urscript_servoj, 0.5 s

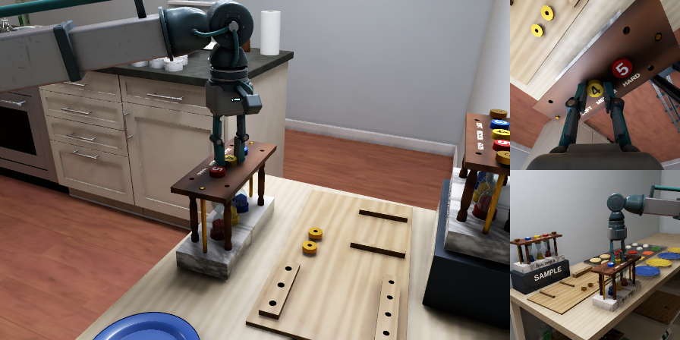R joints -37 99 118 118 0 -99 74, 601 408 180, 0 -1 -100, -61 -80 1, 26. Torso joints 692. Base. Camera 936 -220 488, -37 82 -43, 91 42 1
servoj([-0.6391, 1.7220, 0.118, 0.118, -0.0048, -1.7312, 1.2900])
rq_move(185)
set_torso([0.692])
set_base([0.000, 0.000, 0.0000])

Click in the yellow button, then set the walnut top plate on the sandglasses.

servoj([-0.6394, 1.7063, 0.116, 0.116, -0.0048, -1.7149, 1.2903])
rq_move(194)
